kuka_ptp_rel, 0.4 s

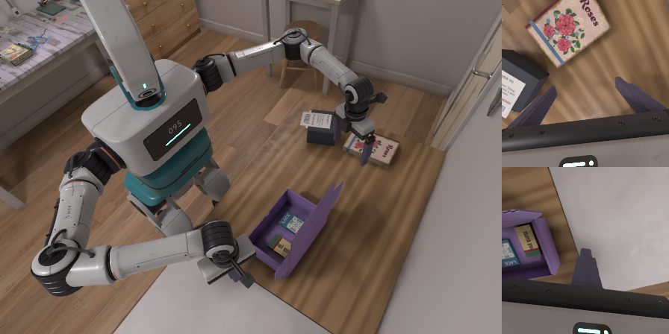R joints 109 37 -106 92 -75 85 -107, 496 -186 904, 0 0 -100, -35 -94 0, 0. L joints 102 55 -101 80 -86 88 -88, 534 388 887, 6 3 -100, 92 -38 4, 128. Torso joints 281. Base. Camera 739 -297 1728, -43 41 -81, 78 62 -10

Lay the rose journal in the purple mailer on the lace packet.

L: PTP_REL {A1 -4.14, A2 -2.06, A3 0.28, A4 -18.46, A5 1.61, A6 -0.60, A7 -0.55}
L: GRIP(127.8)
